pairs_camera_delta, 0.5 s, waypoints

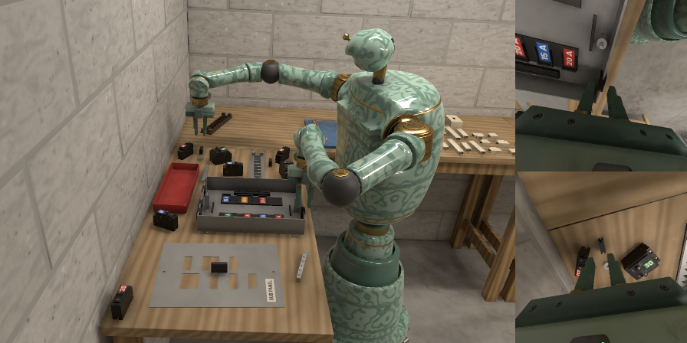R -234 -162 1778, -5 88 47, 100 5 0, 24. L 145 101 1362, -4 96 28, 100 4 1, 24. Base. Camera 1661, 4 -88 -47

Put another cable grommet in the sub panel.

R: position x=+0 y=+1 z=+0 | L: position x=-2 y=-43 z=-98 rotation rx=+3.7 ry=+4.4 rz=+1.9 | base forward=+0 left=+0 turn_left=+0.0
